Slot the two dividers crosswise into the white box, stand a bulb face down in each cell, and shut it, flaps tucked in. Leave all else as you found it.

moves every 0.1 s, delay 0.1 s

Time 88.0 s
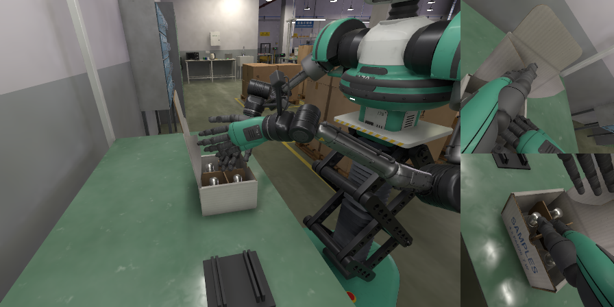C526 R514586408512598513432518429030t555604574i527643597m504654601r483645598l460623585e551556498 L504552395478516596592470526029t555396574i527359601m505346601r482355597l460377585e613571341

L534490512
L527492510
Rm501492508 L516495507m500502501
L506498503m500502502
hold
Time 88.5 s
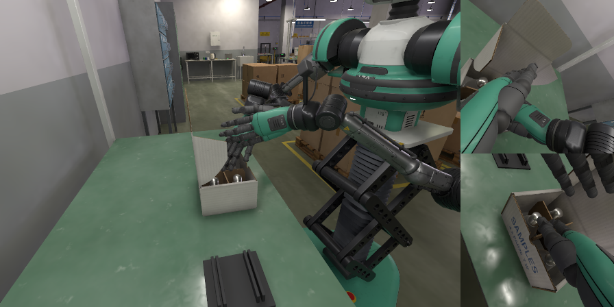C526 R514586408512598513432518429030t555604574i527643597m504654602r483645598l460623585e551556498 L518548400477516596592470527029t555396574i527359601m505346601r482355597l460377585e624574340

hold
hold
L500500500
hold
R500501500
R497494496
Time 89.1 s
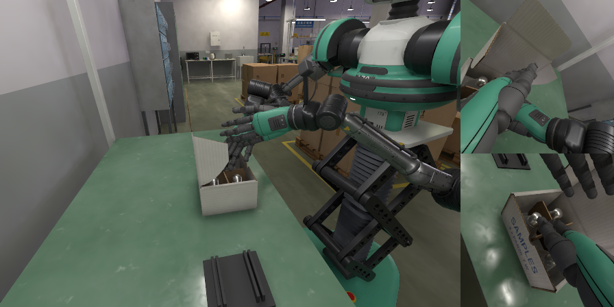C526 R514586408512598513432518429030t555604574i527643597m504653602r483645598l460623585e551556498 L518548400478516596592470526028t555396574i527359601m505347602r482355597l460377585e624574340

R493488494 L500501499
R492486496500500497500 L500502499498502500500
R493487502497502496500m500503498 L501503498495503501500
R494489509494503494500m499506494 L501505498491505501500
R494491515493505492500m499506494 L502508497488507501500
